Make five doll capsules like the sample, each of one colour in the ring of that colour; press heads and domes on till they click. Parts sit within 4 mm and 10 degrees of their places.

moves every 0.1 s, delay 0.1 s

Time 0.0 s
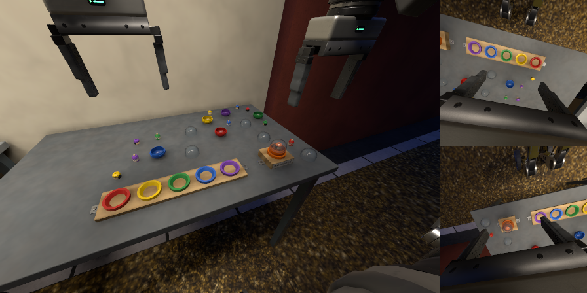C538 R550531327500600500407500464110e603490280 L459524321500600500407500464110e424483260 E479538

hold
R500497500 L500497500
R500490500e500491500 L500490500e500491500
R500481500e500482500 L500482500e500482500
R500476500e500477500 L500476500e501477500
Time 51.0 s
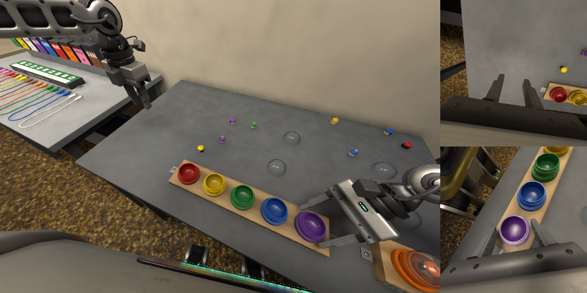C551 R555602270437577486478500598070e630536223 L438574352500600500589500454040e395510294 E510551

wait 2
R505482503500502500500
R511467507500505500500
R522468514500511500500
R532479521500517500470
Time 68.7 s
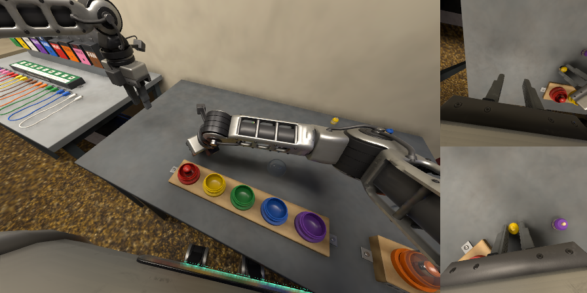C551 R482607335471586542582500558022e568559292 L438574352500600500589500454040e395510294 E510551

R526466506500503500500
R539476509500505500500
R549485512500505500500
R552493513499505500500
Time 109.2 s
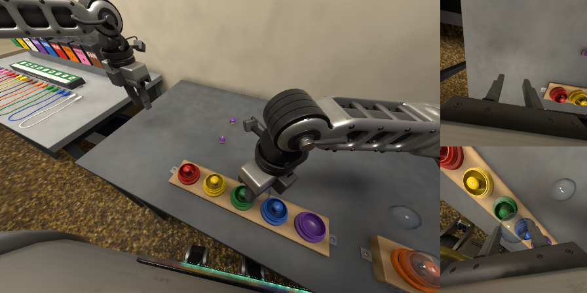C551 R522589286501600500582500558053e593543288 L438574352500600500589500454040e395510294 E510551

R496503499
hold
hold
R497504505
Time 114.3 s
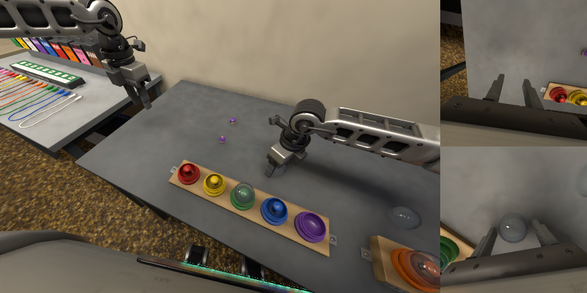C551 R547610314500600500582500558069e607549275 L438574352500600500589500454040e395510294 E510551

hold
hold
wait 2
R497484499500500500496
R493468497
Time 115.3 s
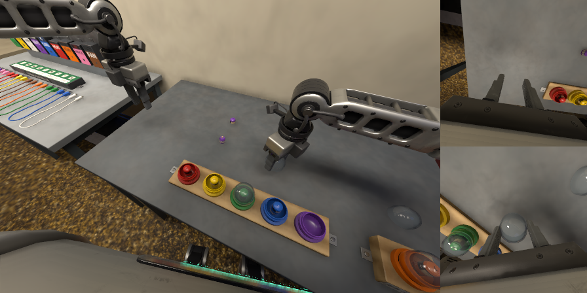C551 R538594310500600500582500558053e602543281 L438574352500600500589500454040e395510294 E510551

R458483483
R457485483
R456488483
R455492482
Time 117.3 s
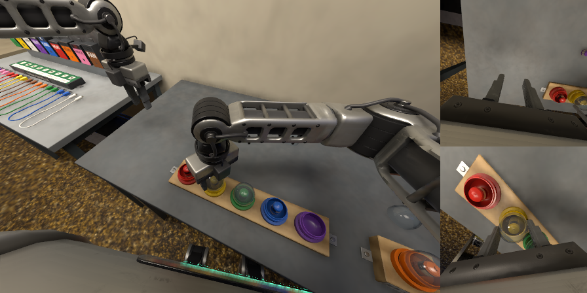C551 R496599297500600500582500558056e568547296 L438574352500600500589500454040e395510294 E510551

hold
R500501500
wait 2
R500503500
R500506500
R500508500
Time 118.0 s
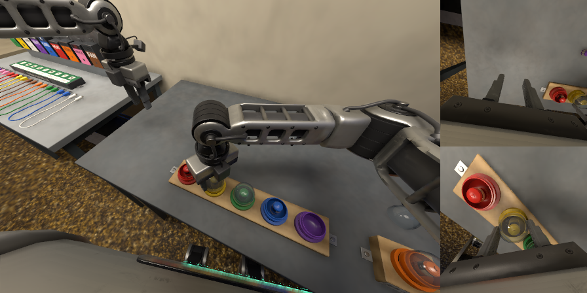C551 R496600298500600500582500558057e568548296 L438574352500600500589500454040e395510295 E510551

R500510500
hold
hold
R500504500
R500501500499500500513
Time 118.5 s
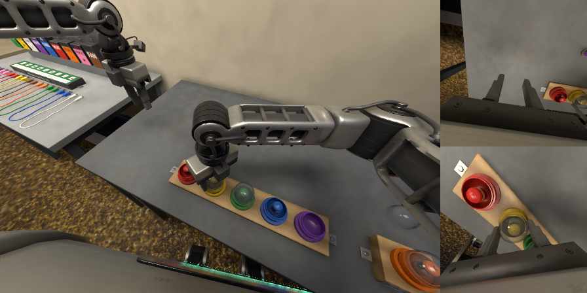C551 R496600298499600500582500558057e568548296 L438574352500600500589500454040e395510295 E510551

R500500500
R500500500500500500500
hold
hold
hold
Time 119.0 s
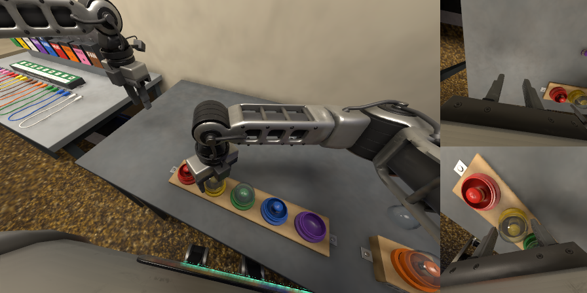C551 R496600298500600500582501558070e568548296 L438574352500600500589500454040e395510294 E510551

R503482502
R508465505
R521463514
R533474522500500500504 L500500500
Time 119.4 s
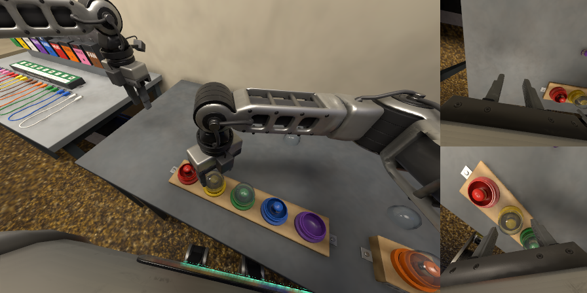C551 R498591299499600500582501558070e570544296 L438574352500600500589500454040e395510294 E510551

R542488528
R546500530
R547508531
R546510531
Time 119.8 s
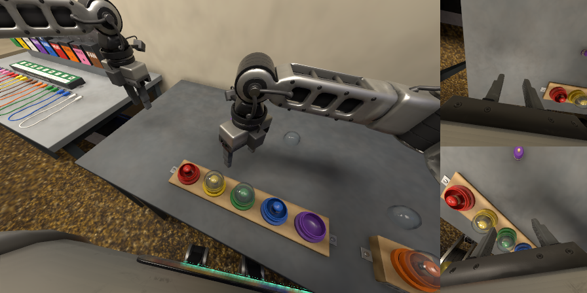C551 R516587311499600500582501558074e584540293 L438574352500600500589500454040e395510294 E510551

R546510531
R546510531
R546511531
R546511531
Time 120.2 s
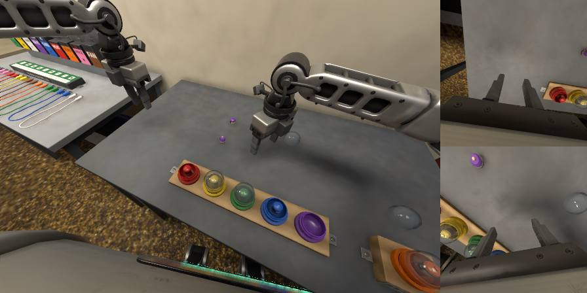C551 R536591324499600500582501558074e596541286 L438574352500600500589500454040e395510294 E510551

R546510531
R546510531
R546510531
R544510530
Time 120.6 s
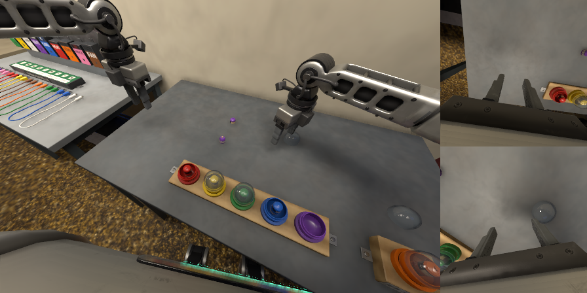C551 R558596339499600499582501558074e602542282 L438574352500600500589500454040e395510294 E510551

R536508524
R526506517
R513503509
R504500503
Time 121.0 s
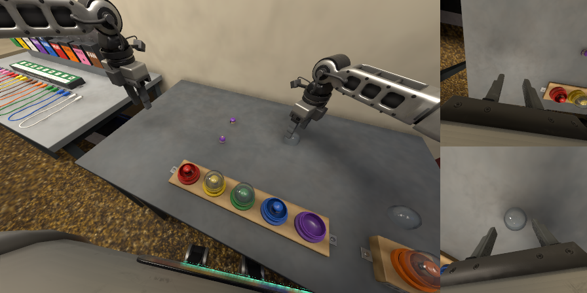C551 R570599347499600499582501558074e601542282 L438574352500600500589500454040e395510294 E510551

hold
hold
R499518500
R499534499
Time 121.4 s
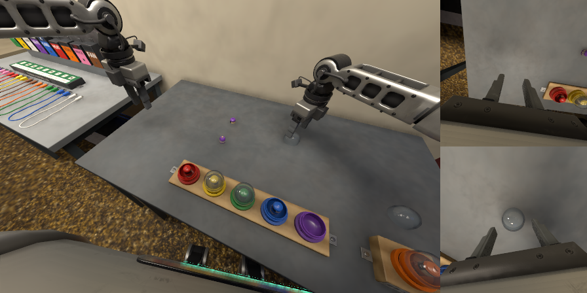C551 R570599347499600500582501558074e601542282 L438574352500600500589500454040e395510294 E510551

R500531499
R501514500
R500504500
hold
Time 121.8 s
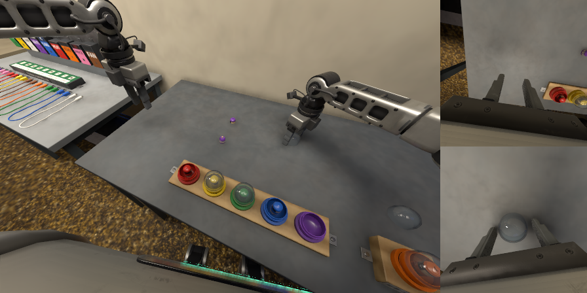C551 R570609347499600500582501558074e600547282 L438574352500600500589500454040e395510294 E510551

hold
R500500500500500500476
hold
hold
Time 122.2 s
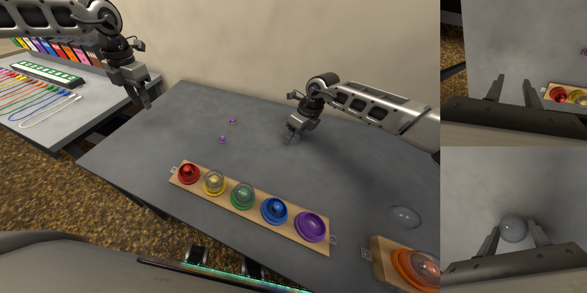C551 R570610347499600500582501558056e600547282 L438574352500600500589500454040e395510294 E510551

hold
hold
hold
R496483498500500500495
R489466495
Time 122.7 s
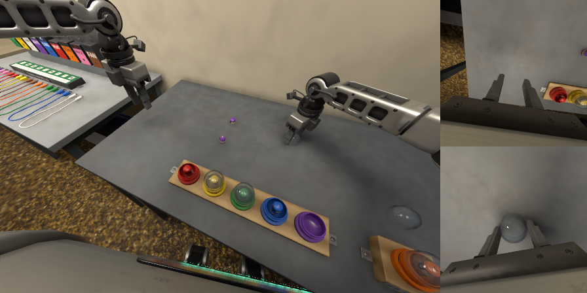C551 R570609346499600500582501558054e600547282 L438574352500600500589500454040e395510294 E510551

R475462489
R462471482
R454481478
R451488477
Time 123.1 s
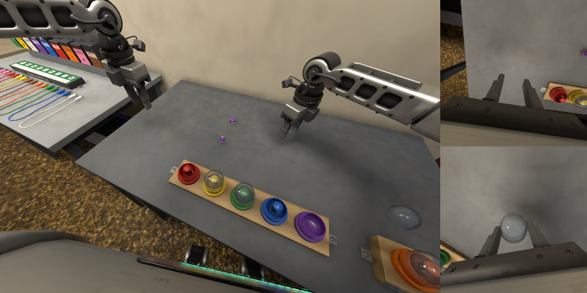C551 R557595341500600500582500558053e601542282 L438574352500600500589500454040e395510294 E510551

R449492476
R449493476
R449494476
R449494477
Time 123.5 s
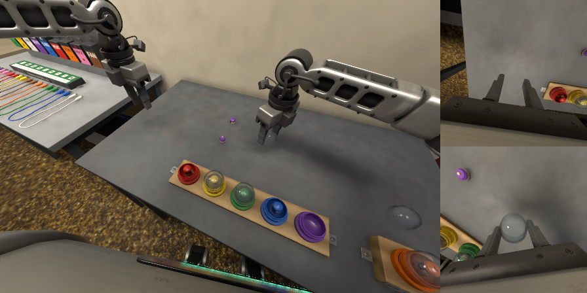C551 R536591331500600500582500558053e595541287 L438574352500600500589500454040e395510294 E510551

R449494477
R449494476
R449494476
R450494476
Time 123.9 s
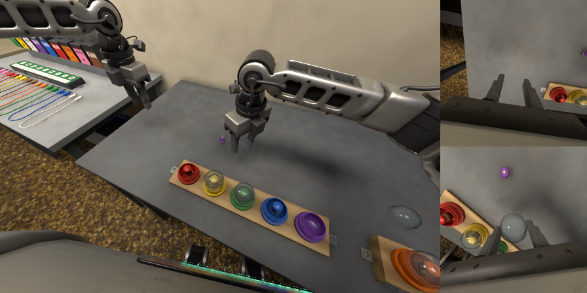C551 R514589321500600500582500558053e583541293 L438574352500600500589500454040e395510294 E510551

R450495476
R449496476
R449499476
R451504477500500500500
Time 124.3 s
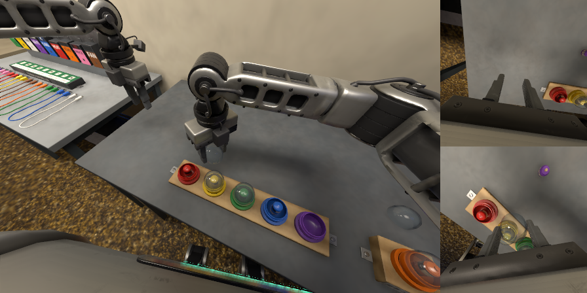C551 R490587309500600500582500558053e561540298 L438574352500600500589500454040e395510294 E510551

R462509482
R475512488
R488508495
R496503499
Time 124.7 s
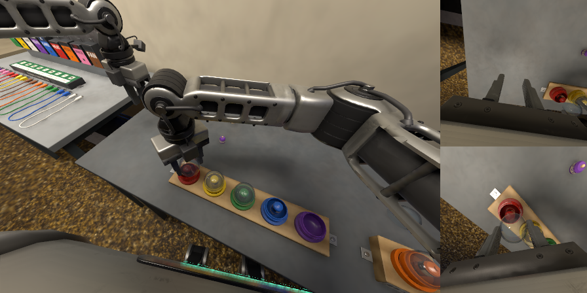C551 R478591304500600500582500558053e551542298 L438574352500600500589500454040e395510294 E510551

hold
R500500500
R499501501
R496504505
R493509509
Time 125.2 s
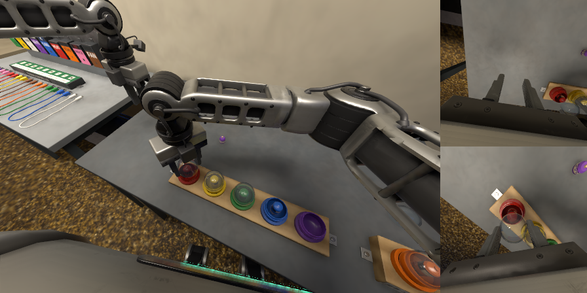C551 R478591304500600500582500558053e550542298 L438574352500600500589500454040e395510294 E510551

R494513508
R497515504
R499514502
R500511500
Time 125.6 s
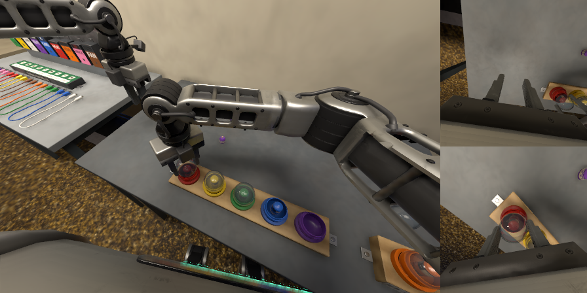C551 R476596307500600500582500558055e547544297 L438574352500600500589500454040e395510294 E510551

R500508500
R500505500
hold
R500501500
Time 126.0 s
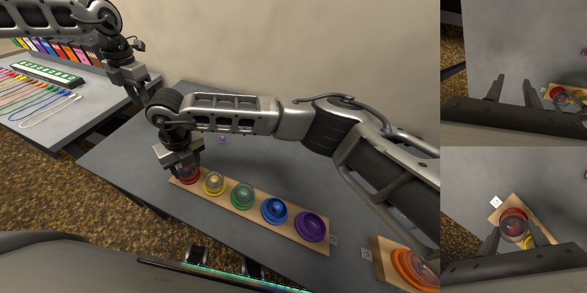C551 R476600307500600500582500558057e547546297 L438574352500600500589500454040e395510294 E510551

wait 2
R500504500
R500507500
R500508500
R500510500
hold
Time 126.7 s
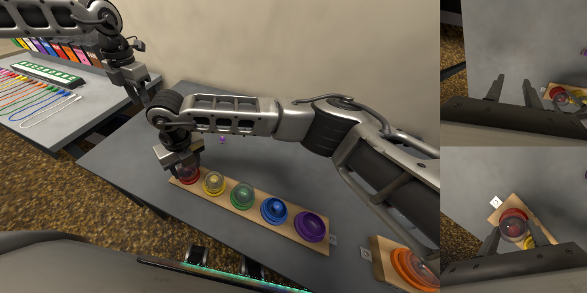C551 R475600307499600500582500558058e547546297 L437574352500600500589500454040e395510295 E510551

hold
R500504500
R500501500499500500512
R500500500
hold
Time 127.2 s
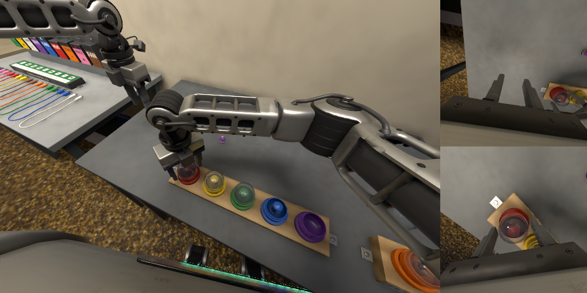C551 R475600307500600500582501558070e547546297 L438574352500600500589500454040e395510294 E510551

hold
hold
hold
R505483499500501500500 L499518506500499500500
R511467498500502500500 L498537512500498500500
